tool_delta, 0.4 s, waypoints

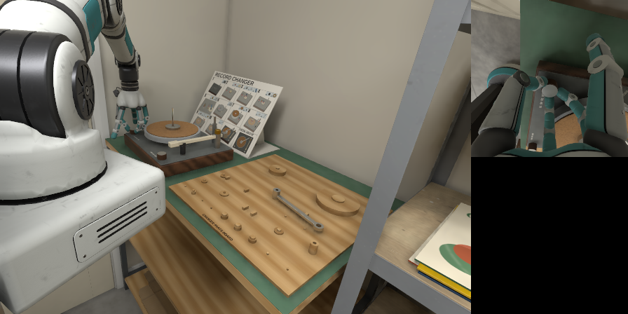R -365 364 1004, 0 100 0, 100 0 -6, 24, tips 0 -19 145, 90 -29 145, 12 17 145, -12 17 145, -95 -31 143. Base. Camera 436, 3 41 91, 100 -8 0

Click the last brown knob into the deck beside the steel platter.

R499500494500500500503t500498500i500500500m500501500r499502500l499500500 B500500500
